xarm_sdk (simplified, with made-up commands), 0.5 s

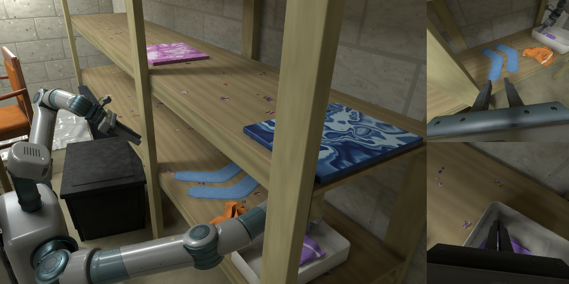R 856 -471 22, 41 12 -90, 31 -95 1, 4. L 489 155 232, 70 -31 -64, -40 -92 0, 36. Base. Camera 66 -1037 878, 49 73 -47, 83 -56 0
right.set_servo_cartesian([855.8, -470.6, 22.1, 179.1, -25.3, 18.6])
right.set_gripper_position(28)
left.set_servo_cartesian([489.4, 155.3, 232.0, 179.7, -49.9, -23.4])
left.set_gripper_position(236)
base.move(0.0, 0.0, 0.0)

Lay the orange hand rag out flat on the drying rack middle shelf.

right.set_servo_cartesian([853.4, -477.2, 55.6, 179.4, -25.0, 9.4])
right.set_gripper_position(272)
left.set_servo_cartesian([489.7, 155.1, 232.0, 179.8, -49.8, -23.5])
base.move(-0.1, 0.0, 0.0)
